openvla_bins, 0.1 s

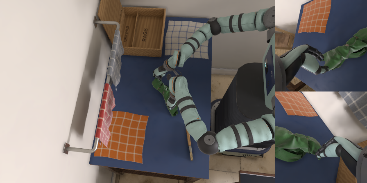R 124 -76 1431, 10 38 92, -99 8 7, 0, tips 9 36 105, 18 35 103, 5 46 108. L 196 50 1324, 44 4 90, 54 -81 -22, 28, tips 13 -19 104, 17 -60 105, 3 -60 105. Base. Camera 1364, -9 -38 -92

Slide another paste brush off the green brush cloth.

128 128 128 128 128 128 0 128 128 128 128 128 128 128 128 128 130 130 126 128 128 128 88 128 128 128 128 128 128 128 128 128 128 128 128
